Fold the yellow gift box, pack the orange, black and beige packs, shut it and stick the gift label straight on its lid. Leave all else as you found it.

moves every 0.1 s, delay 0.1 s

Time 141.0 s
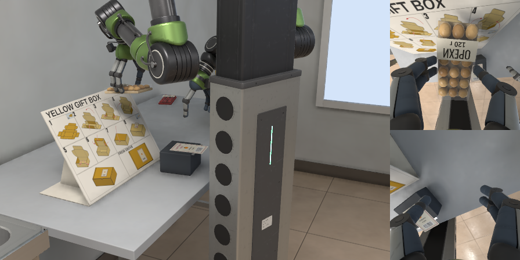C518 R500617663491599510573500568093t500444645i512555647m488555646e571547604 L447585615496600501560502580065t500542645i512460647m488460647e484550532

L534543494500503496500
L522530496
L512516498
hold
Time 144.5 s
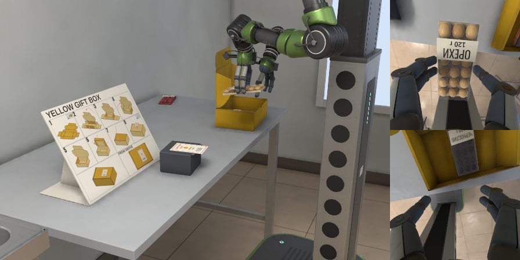C518 R572617742488599507551500586093t500444645i512555647m488555646e657547706 L546599682500600501538500593065t500542645i512460647m488460647e597546601

B493439520
B493442519
B493445518
B493449516
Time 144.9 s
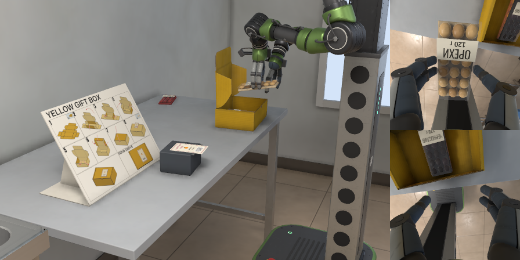C518 R583617761488599506546500589093t500444645i512555647m488555646e671547729 L561599699500600500532500595065t500542645i512460647m488460647e617546622

B494454514
B495459513
B495464512
B496469511
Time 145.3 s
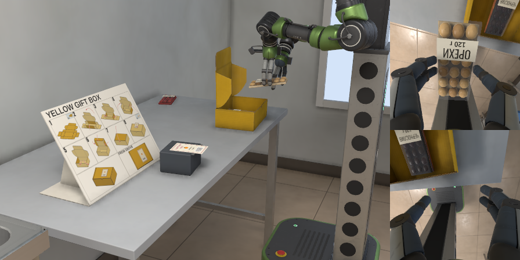C518 R592618776487599505542500591093t500444645i512555647m488555646e680547748 L572599713500600500528500596065t500542645i512460647m488460647e631546638

B496475509
B497480506
B498486504
B499491503
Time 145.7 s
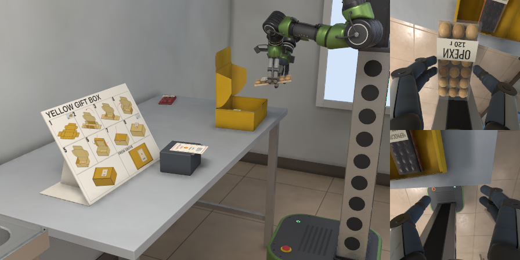C518 R596618783487599505539500592093t500444645i512555647m488555646e685547759 L578599720500600500526500597065t500542645i512460647m488460647e639546648

hold
hold
hold
hold
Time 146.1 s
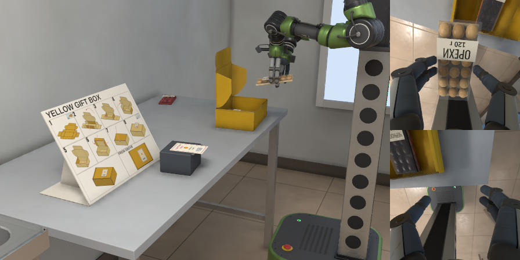C518 R597618786487599505539500592093t500444645i512555647m488555646e686547761 L579599723500600500525500597065t500542645i512460647m488460647e641546649

hold
hold
hold
R500503500e500503500 L500503500e500503500
